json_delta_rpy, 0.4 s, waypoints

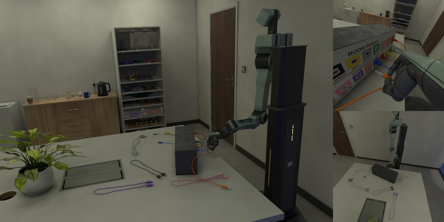R 139 452 825, 12 40 -91, 96 -27 1, 0, tips 23 42 129, 24 69 131, 8 54 76, -14 52 67. Base. Camera -1240 1452 1574, 87 -42 -26, -45 -89 -5

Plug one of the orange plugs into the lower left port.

{"arm": {"position": {"x": 19.6, "y": 9.0, "z": -29.3}, "rotation": {"roll": -3.4, "pitch": -1.6, "yaw": -13.1}, "thumb": {"thumb_x": 1.0, "thumb_y": 13.0, "thumb_z": -6.0}, "index": {"index_x": 2.6, "index_y": -12.6, "index_z": -7.5}, "middle": {"middle_x": 0.0, "middle_y": 0.1, "middle_z": 0.5}, "ring": {"ring_x": 0.0, "ring_y": -0.2, "ring_z": 0.6}}}
